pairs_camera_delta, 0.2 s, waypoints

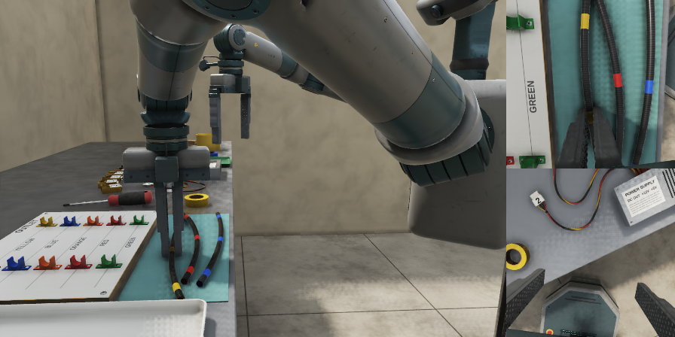R -59 -88 999, 0 98 20, 51 -17 84, 128. L -134 131 598, 0 98 21, 98 -3 18, 9. Camera 263, 0 -98 -20

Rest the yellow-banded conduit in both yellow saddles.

R: position x=+0 y=+0 z=+0 rotation rx=+0.0 ry=+0.0 rz=+0.1 | L: position x=+0 y=-8 z=-1 rotation rx=+0.0 ry=+0.0 rz=-0.1 grip=-8
